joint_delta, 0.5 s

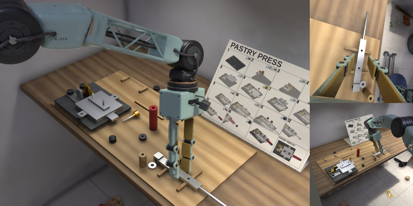R joints 16 72 45 -22 76 77, 956 -395 51, -30 -29 -91, -95 -3 32, 47. Torso joints 153. Base. Camera 382 -864 844, 56 57 -60, 71 -70 0

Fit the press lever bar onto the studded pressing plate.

R557422656666301424500 B500500500
